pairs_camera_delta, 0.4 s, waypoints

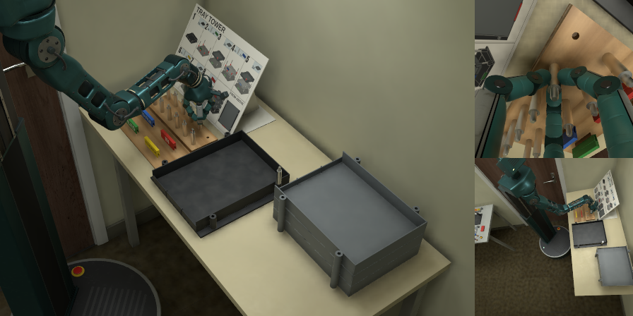R -123 -130 2027, 0 73 69, -80 41 -43, 9, tips 0 -13 152, 12 7 152, -11 6 152. Base. Camera 1363, 0 -73 -68

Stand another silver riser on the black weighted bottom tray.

position x=+19 y=-62 z=-65 rotation rx=+0.7 ry=+2.3 rz=+1.2 grip=-9 thumb thumb_x=+0 thumb_y=+11 thumb_z=-6 index index_x=-17 index_y=-9 index_z=-10 middle middle_x=+17 middle_y=-9 middle_z=-10 | base forward=+0 left=+0 turn_left=+0.0
